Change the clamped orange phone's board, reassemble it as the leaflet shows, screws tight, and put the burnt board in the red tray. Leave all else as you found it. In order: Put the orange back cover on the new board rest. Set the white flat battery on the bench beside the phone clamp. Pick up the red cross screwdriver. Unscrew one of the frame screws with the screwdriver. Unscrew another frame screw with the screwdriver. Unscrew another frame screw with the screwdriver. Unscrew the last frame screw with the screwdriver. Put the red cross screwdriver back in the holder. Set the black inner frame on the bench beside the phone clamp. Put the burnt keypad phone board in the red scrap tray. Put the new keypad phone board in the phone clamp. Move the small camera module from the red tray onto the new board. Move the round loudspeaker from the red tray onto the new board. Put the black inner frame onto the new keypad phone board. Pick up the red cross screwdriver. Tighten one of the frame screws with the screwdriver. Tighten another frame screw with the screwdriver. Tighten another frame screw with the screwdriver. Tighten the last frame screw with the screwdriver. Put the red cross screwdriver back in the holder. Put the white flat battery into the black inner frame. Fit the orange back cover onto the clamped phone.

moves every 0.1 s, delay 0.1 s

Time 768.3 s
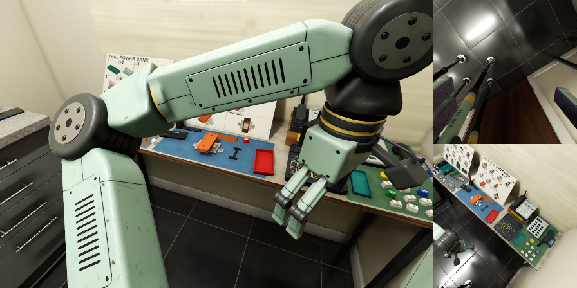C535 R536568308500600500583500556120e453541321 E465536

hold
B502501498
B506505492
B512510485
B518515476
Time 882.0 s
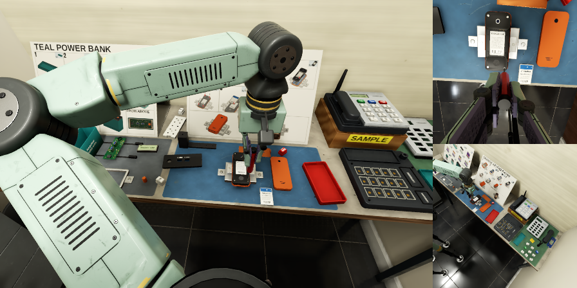C545 R519593338500600501598500517012e435542307 E504545

R499503500499440500500e499503501
R499503500499440500500e499503501
R500503499500439500500e499503501
R500503499500440500500e499501500
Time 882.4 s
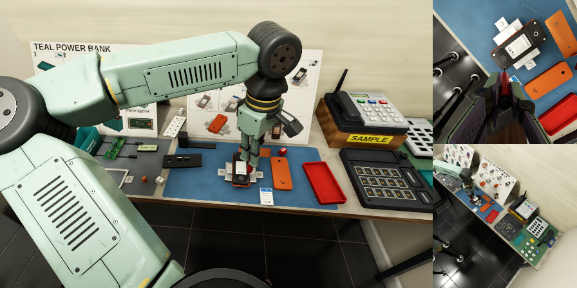C545 R519593338500600500561500579012e435543307 E504545

R500503499499439500500e500499499
R499503500499439499500e499503500
R499503499499440500500e499500499
R500503499499440500500e500499500
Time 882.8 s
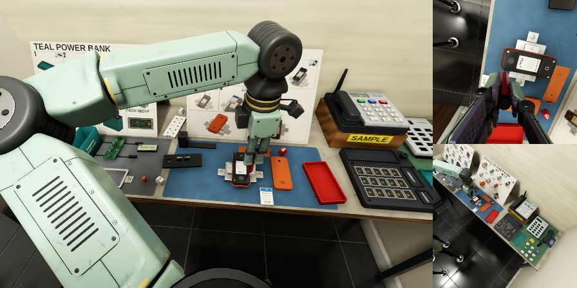C545 R519593338500600501479499598012e435542306 E504545

R500503499499439500500e500503502
R500503499499441500500e499506503
R500503499499440499500e499501499
R500503499499439500500e500501500
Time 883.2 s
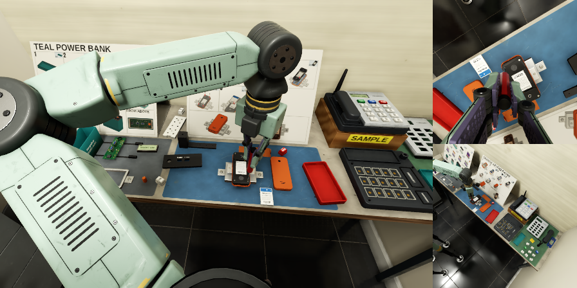C545 R519593338500600500413500549012e435543307 E504545

R501503499500440500500e500501501
R501503499499441500500e500501501
R501503500499440499500e499504502
R501503500500439499500e500500500
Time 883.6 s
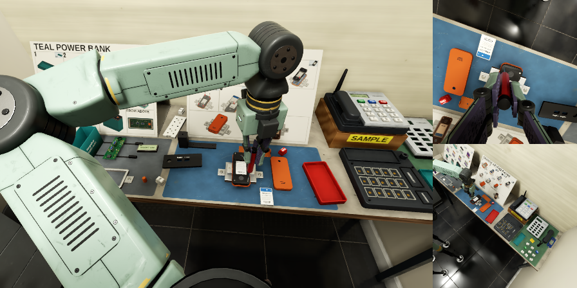C545 R519593338500600500406500466012e435542306 E504545

R501503500500444500500e499502501
R500501500500463500500
R500498500500485499500
R500497500
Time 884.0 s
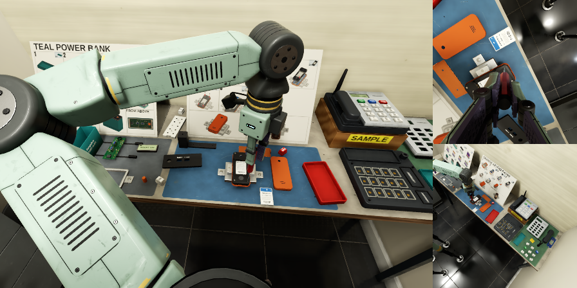C545 R519593338500600500445500417012e435542306 E504545

R500497500500504500500e500504503
R500499500500524500500e500515509
R500500500500545500500e500517510
R500500500500557500500
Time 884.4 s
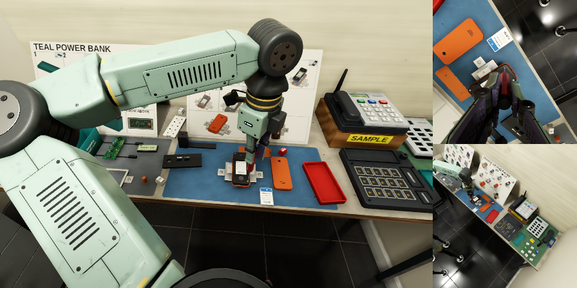C545 R519592338501600500421501438012e434547308 E504545

R500500500500558501500e501513508
R500500500500559501500e501508505
R500500500500560500500e500500500
R500500500500560500500e499499499
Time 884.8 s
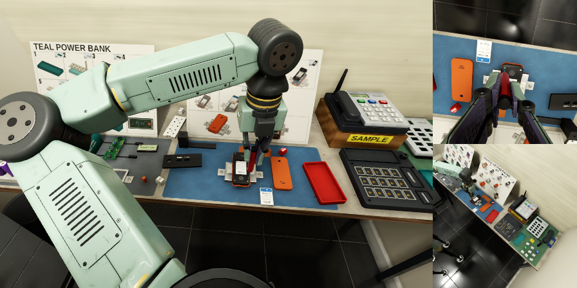C545 R519592338500600500400500507012e435550311 E504545

R499500500500560500500e500501500
R500500500500560500500e500500500
R500500500500559500500e501503502
R500500500500559500500e500500500
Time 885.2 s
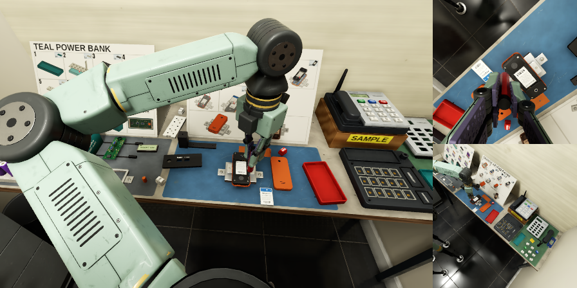C545 R519592338500600500440500580012e435551311 E504545

R500500501500560500500e500497498
R500500501500559500500e500500500
R500500500500560500500e500500500
R500500500500560500500e501502502
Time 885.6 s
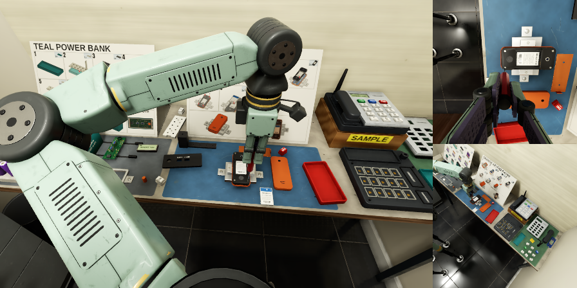C545 R519592338500600500521500598012e435550311 E504545

R500500500500560500500e501500501
R501500500500558500500e500497499
R500500500500559500500e501501501
R500499500500559500500e500500500
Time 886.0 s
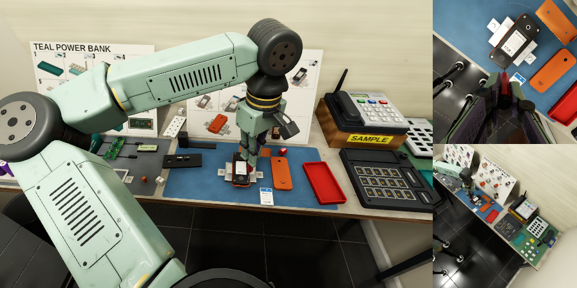C545 R519592338500600500588500547012e435550311 E504545

R500500500500558500500e501501501
R500500500500560500500e501500501
R501500500500557500500e500495498
R500501500500535500500e500492496
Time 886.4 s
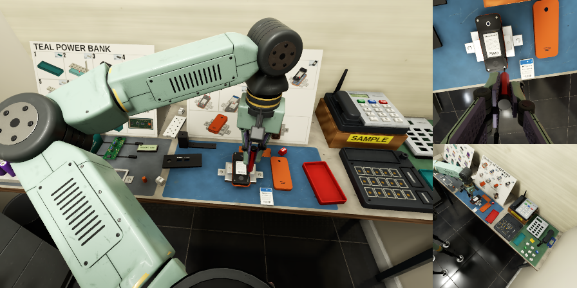C545 R519592338500600500590500457012e435550311 E504545

R500502500500514500500
R500504500
R500505500
hold
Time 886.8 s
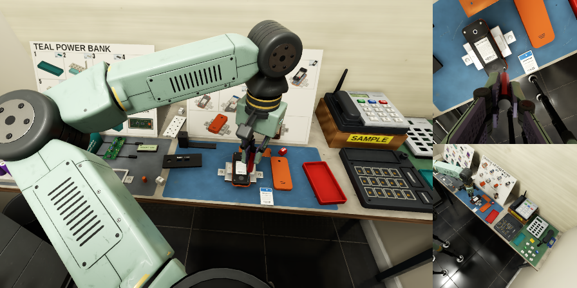C545 R519593338500600500584500446012e435549310 E504545

R500503500500500500500
hold
hold
hold
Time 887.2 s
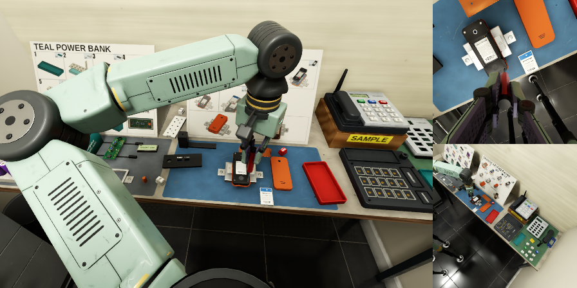C545 R519593338500600500584500446012e435550311 E504545

R500503500500476500500
R500503500500452500500e500476487
R500503500500441500500e500482490
R500503500500441500500e501489494
